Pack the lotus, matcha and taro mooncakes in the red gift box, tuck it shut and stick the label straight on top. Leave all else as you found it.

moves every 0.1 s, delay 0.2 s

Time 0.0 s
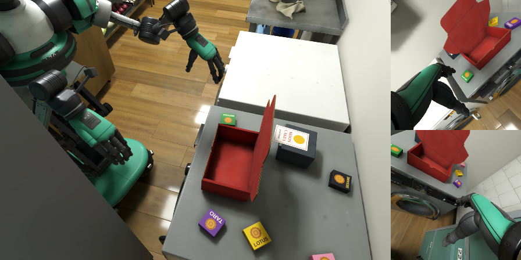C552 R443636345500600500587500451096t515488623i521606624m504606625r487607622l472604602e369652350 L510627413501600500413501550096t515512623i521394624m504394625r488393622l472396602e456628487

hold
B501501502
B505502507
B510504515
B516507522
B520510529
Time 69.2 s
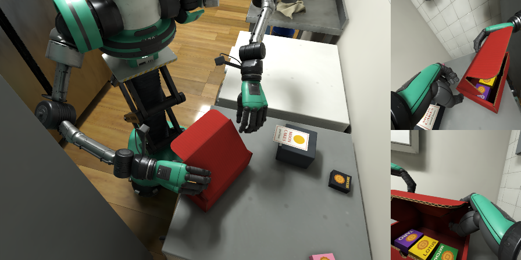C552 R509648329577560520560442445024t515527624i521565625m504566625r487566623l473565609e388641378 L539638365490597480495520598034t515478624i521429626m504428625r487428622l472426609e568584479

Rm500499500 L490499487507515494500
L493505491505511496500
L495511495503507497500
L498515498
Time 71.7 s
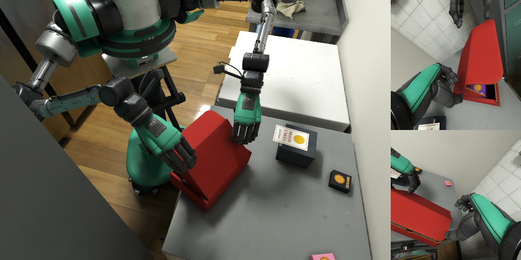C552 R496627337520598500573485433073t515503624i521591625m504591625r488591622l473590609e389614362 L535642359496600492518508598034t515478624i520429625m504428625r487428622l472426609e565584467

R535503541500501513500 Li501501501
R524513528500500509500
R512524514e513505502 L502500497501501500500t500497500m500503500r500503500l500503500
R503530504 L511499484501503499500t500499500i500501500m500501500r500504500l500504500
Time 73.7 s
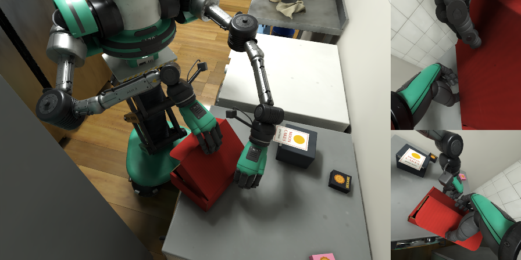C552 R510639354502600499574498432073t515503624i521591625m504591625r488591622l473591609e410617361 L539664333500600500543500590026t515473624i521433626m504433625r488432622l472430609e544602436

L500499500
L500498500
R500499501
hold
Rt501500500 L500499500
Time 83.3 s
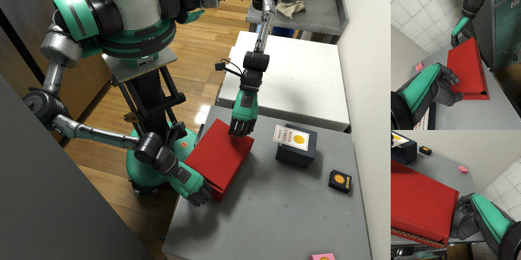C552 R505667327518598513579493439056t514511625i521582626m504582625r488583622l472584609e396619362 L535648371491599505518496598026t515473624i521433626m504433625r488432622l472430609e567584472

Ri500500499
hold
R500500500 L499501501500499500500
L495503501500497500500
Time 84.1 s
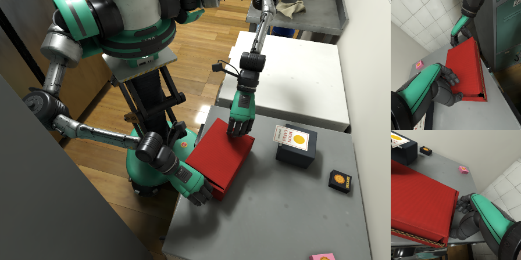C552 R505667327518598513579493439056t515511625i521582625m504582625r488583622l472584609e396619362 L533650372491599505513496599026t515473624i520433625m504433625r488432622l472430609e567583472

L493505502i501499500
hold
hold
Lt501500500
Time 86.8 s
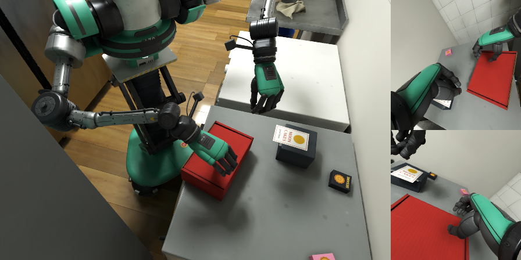C552 R529649344534594497579470446038t515520624i521573625m504573625r488573622l472575609e408621362 L554623374493600497465500594000t515459625i521446626m504448626r487447622l472447610e567573482

R540497534490497490500t500508499i500496500m500497500e528517512 L543498537499482499500t504469484i498516492m501509495
R540498534490498490500t499495501i500502500m500501500e530520516 L541505538499481498500t503477490i499513495m501507497
R539500534489498489500m500501500e530521518 L538514539500481498500t502488495i501509497m500503499
R539501535489497489500 L528514531500485499500t501497499i502504499m499501500
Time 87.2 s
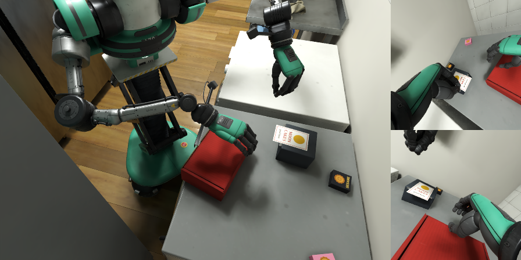C552 R546648357547587486575452454028t516527623i521570625m504570625r488573622l472575609e420627367 L572622389495600493442503581000t514454623i518446626m504450625r487449622l472447610e568577497

R539503534490497490500 L513508516500492500500t500501499i500502499m499500500
R540505533490498490500 L503502504t500500499
R539507533490498489500
R530506527492498492500e524513527
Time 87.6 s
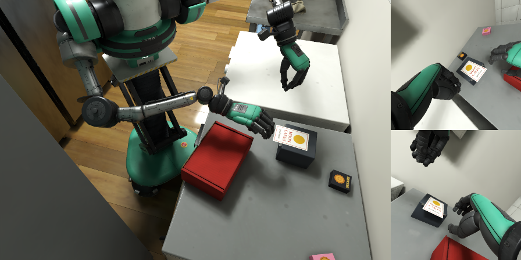C552 R563648371560577476568436465035t515521624i521572625m504572625r488573622l472575609e433636377 L579626397497600492431503572000t515456623i521446626m503450625r487449622l472447610e568580504

R515503514495499496500
R504500503 Lm501501500
hold
hold
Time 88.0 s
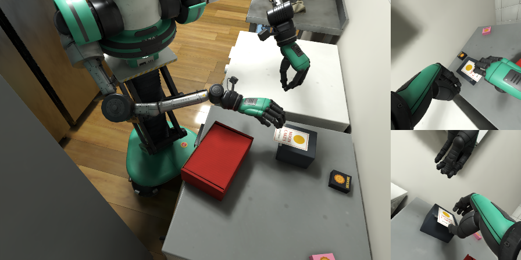C552 R571649378566570472564428472036t515521624i521572625m504572625r488573622l472575609e439639384 L579626397497600492431503572000t515456623i522446625m504450625r487449622l472447610e568580504

hold
R504509497500499500500
R508518494
R510521492500499500500 L500500500
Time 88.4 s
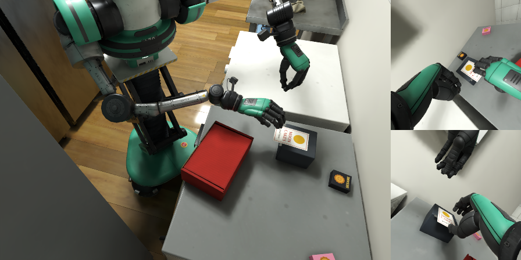C552 R572650378566570472564428472036t515521624i521572625m504572625r488573622l472575609e440639384 L579626397497600492431503572000t515457623i522447625m504450625r487449622l472447610e568580504

R512517493500499499500
R514511494e513494505
R515505495500499500500t500502500i500499500m500498500r500497500l500497500e515487500 Lt500497499i500502499
R509500496t500505500i500496500m500496500r500495500l500495500e510487496
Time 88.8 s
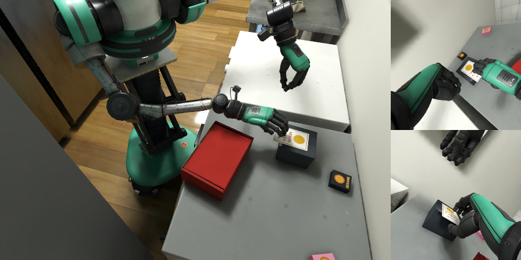C552 R576657375567569473564428473036t515521624i521572625m504572625r488573622l472575609e442640388 L579626396497600492431503572000t515457623i522447625m504450625r487449622l472447610e568580504

R502499499m500496500r500495500l500495500e503493496 Lt500497500
Rt500504500i500497500m500496500r500495500l500495500e499496495
R497499501t500503500i500496500m500496500r500495500l500495500
R497498501t500503500m500496500r500495500l500495500e498497496
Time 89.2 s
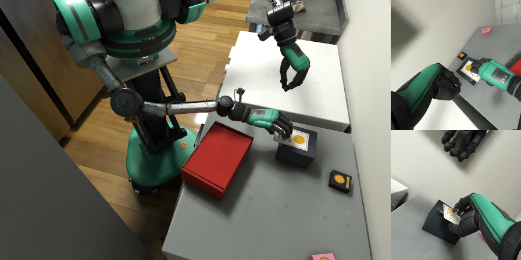C552 R579658374567569473564428473027t515526624i521568625m504567625r488567622l472569609e446636386 L579626397497600492431503572000t515456624i522446625m504450625r487449622l472447610e568580504

Rt500503500i500496500m500496500r500495500l500495500e498498497 Li499503499
R498499501t500504500i500496500m500496500r500495500l500495500 Lt500497499
R497500501t500504500m500496500r500495500l500495500
R497499501t500504500i500496500m500496500r500495500l500495500
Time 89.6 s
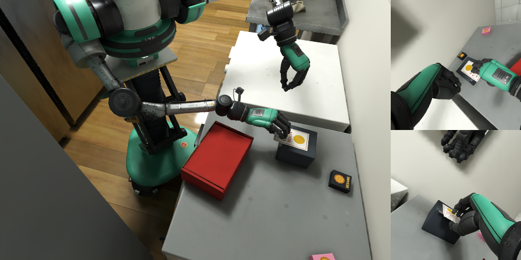C552 R578658374567569473564428473018t515530624i521563625m504562625r488561622l472562609e446635385 L579626397497600492431503572000t515456624i521446625m504450625r487449622l472447610e568580504

R498499501t500504500i500496500m500496500r500494500l500495500
R498499501t500504500i500496500m500496500r500494500l500495500
R498499501t500504500i500496500m500495500r500495500l500495500
Rt500504500i500496500m500495500l500497500
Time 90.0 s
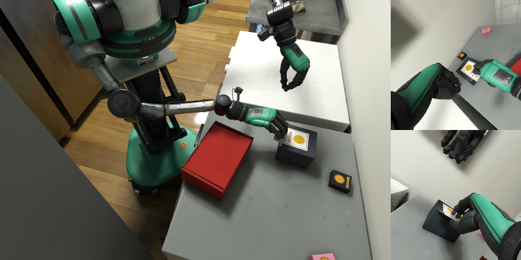C552 R577657374567569473564428473008t515535624i521559625m504557625r488553622l472556609e445635385 L579626397497600492431503572000t515456624i521446625m504450626r487449622l472447610e568580504

Rt500504500i500496500m500495500
Rt500505500i500496500m501500500r500499499
Rt500501499i500495500m500500499
Rt500505498i500499499m500497498r500498499l500497500
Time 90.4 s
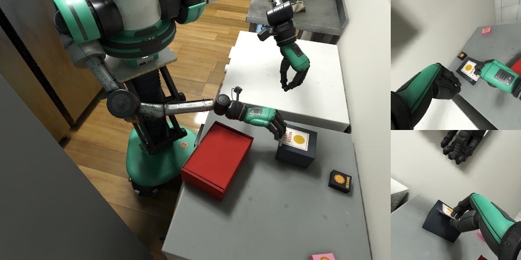C552 R577657375567569473564428474003t515537625i521554626m504554626r487552622l472553609e444636384 L579626397497600492431503572000t515456624i521446625m504450626r487449622l472447610e568580504

Rt501509497i500497498m500495498
R500499500t501514496i500496498m500495499
R499492500t501512496i499495498r501498499
R499484500t501509497m501494498r501496499
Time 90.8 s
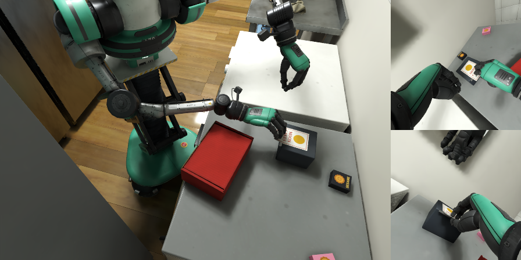C552 R577657375567569473564428474000t515540624i521554625m504554626r487552622l472550609e444635384 L579626397497600492431503572000t515456624i521446625m504450626r487449622l472447610e568580504

R499478500i499493497
R499476500r500498499e501488491
R500474500e501486490 Li500503500
R500470500e501484490
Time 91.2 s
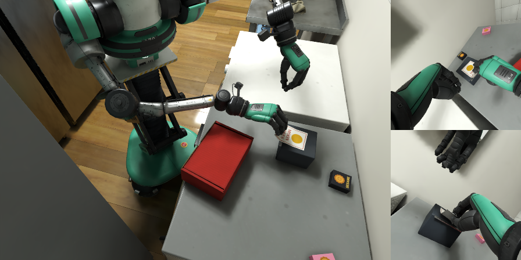C552 R577649374567570473564428473000t515541623i520553625m504552626r488548621l472550609e444632381 L579626397497600492431503572000t515456624i521446625m504450626r487449622l472447610e568580504

R499465500e501483489 Li500503499
R495462499e498482487
R481468494498501500500e485487482
R466477488497501499500e471493478
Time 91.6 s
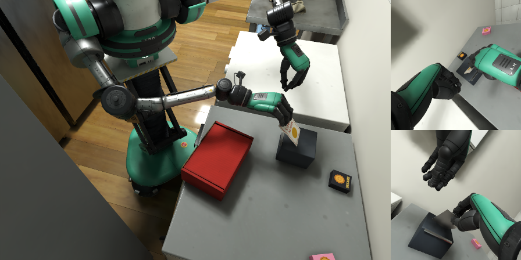C552 R576636374567570473564428473000t515541623i520553625m504552626r488549621l472550609e444625377 L579626397497600492431503572000t515456624i522446626m504450626r487449622l472447610e568580504

R454489483496501499500e458500477
R449499481496500500500e451504479
R446504481496501500500e447504483
R446505481496501500500e445503486
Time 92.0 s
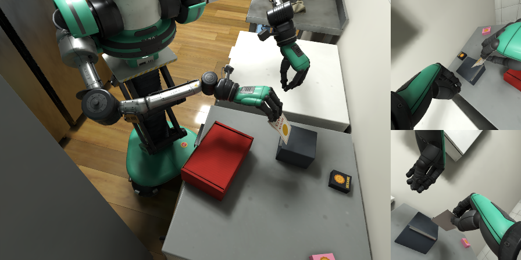C552 R562630369567568469563427476000t515541623i520553625m504552626r488549621l472550609e434624370 L579626397497600492431503572000t515456624i522446626m504450626r487449622l472447610e568580504

R446505481495501500500e445500490
R446506481495501501500
R446504481495501500500
R449505483496500500500
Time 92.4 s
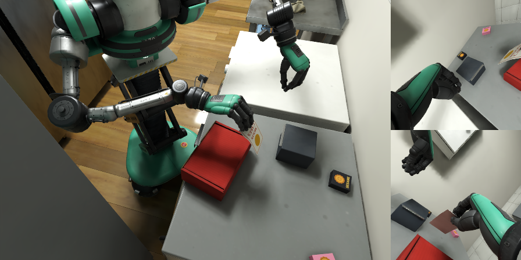C552 R537632360566565463563425480000t515541623i520553625m504552626r488549621l472550609e406625364 L579626397497600492431503572000t515456624i522446626m504450626r487449622l472447610e568580504

R467503489
R487502496
hold
hold
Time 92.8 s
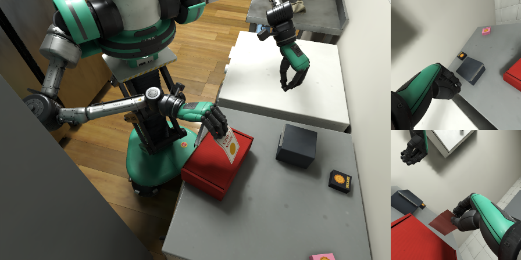C552 R523633356566564461563424483000t515541623i520553625m504552626r488549621l472550609e391624365 L579626397497600492431503572000t515456624i522446626m504450626r487449622l472447610e568580504

hold
hold
R498507499502506499500 L484507486
R497516499504510498500e505515507 L469516472e502489468
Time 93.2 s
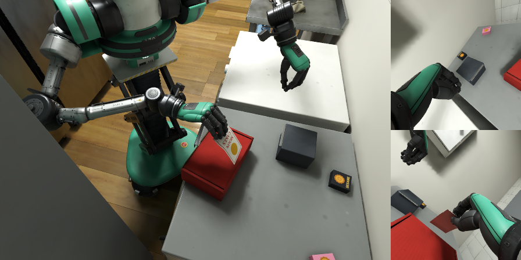C552 R523633356566564461563424483000t515541623i520553625m504552626r488549621l472550609e391624365 L579626397497600492431503572000t515456624i522446626m504450626r487449622l472447610e568580504

R496522501503508498500e502515508 L460520463e500487457
R495522502 L460518461e498489453
R491522505 L459518461e495492450
R488521507 L460517462
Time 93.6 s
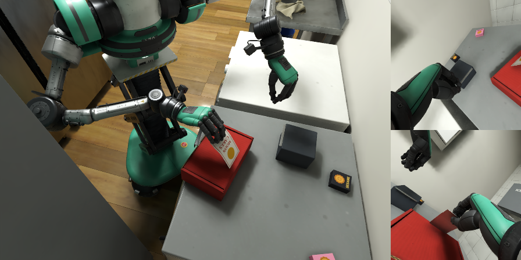C552 R522640356564564457559424474000t515541623i520553625m504552626r488549621l472550609e392628367 L567632385497600493431503572000t515456624i522446626m504450626r487449622l472447610e568577494

R488521508 L460517463
R489521507 L461517462
R490520506 L461518462e482502450
R492517505 L462517462e479503451
